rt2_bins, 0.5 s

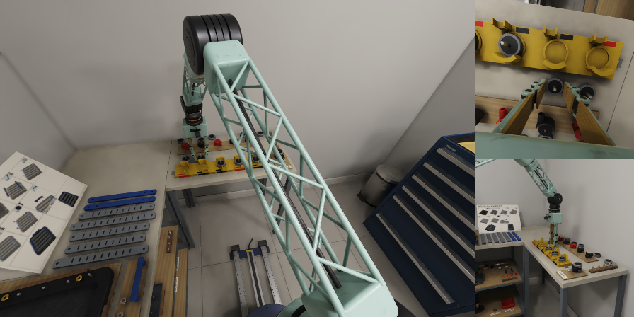R 926 272 33, 0 0 -100, 0 100 0, 49. Base. Camera 62 196 780, 72 -13 -68, -17 -99 0

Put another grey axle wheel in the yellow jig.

0 127 128 143 128 128 128 199 128 128 128
